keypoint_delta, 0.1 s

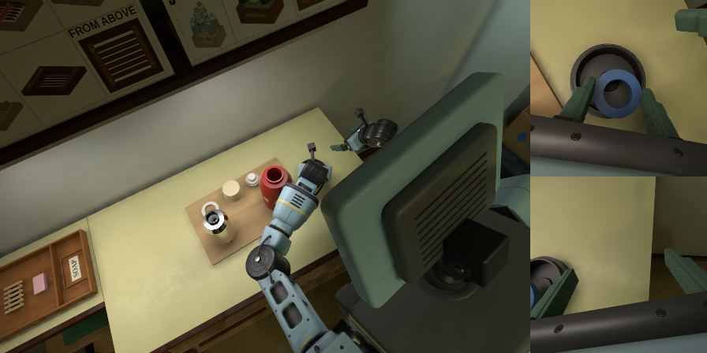R 204 964 676, -44 76 48, 73 0 68, 110. L 87 987 555, 11 84 54, 98 0 -20, 57. Base. Camera 1853, -9 87 48, 99 10 0

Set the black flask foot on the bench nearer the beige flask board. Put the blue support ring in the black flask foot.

R500500500500500500499500500 L494500520490498502510498499
